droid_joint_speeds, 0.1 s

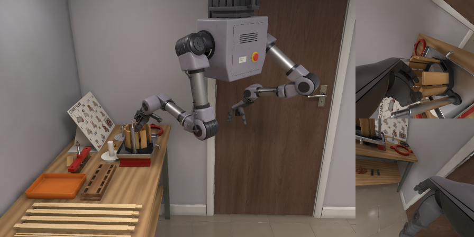R joints -57 11 136 9 -46 8, 161 -270 145, -9 13 -99, 100 2 -9, 96, tips 15 -12 123, 26 105 125, 5 106 125, -11 40 66, -27 38 60. L joints -20 0 126 8 -59 -60, 401 280 192, 41 40 -82, -68 73 2, 22, tips 15 -28 124, 22 -66 126, 5 -65 125, -11 -40 66, -27 -37 60. Torso joints 785. Base. Camera -872 1087 815, 71 -61 -36, -66 -75 -3

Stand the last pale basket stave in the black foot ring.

[-0.09, -0.22, 0.10, -0.68, 0.05, 0.05, 0.09, 0.000, 0.035, 0.002, 0.000, -0.044, 0.001, 0.000, -0.034, 0.000, 0.000, 0.000, 0.000, 0.000, 0.000, 0.000, 0.19, -0.15, 0.13, -0.25, -0.21, 0.44, 0.77, 0.000, 0.000, 0.000, 0.000, 0.000, 0.000, 0.000, 0.000, 0.000, 0.000, 0.000, 0.000, 0.000, 0.000, 0.000, 0.000, 0.000, 0.000, 0.00]
